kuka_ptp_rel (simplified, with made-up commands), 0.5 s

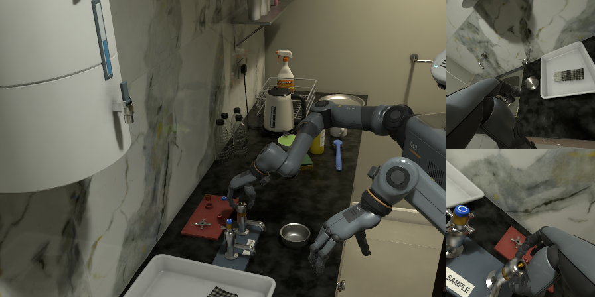R joints 54 68 -62 112 42 -79 88, 623 -256 987, 0 0 -100, 88 -47 0, 20, tips 16 21 123, 26 69 125, 6 45 63, -14 43 56. L joints 32 75 1 126 72 -97 43, 523 307 1208, 0 0 -100, -100 0 0, 96, tips 17 13 122, 29 -106 123, 6 -107 125, -18 -107 121. Torso joints 684. Base. Camera 890 1052 1895, -14 -88 -46, -98 19 -5

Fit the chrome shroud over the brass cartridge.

R: PTP_REL {A1 -0.94, A2 -0.71, A3 -0.63, A4 -0.74, A5 -1.39, A6 0.91, A7 0.48}
R: GRIP(4.9)
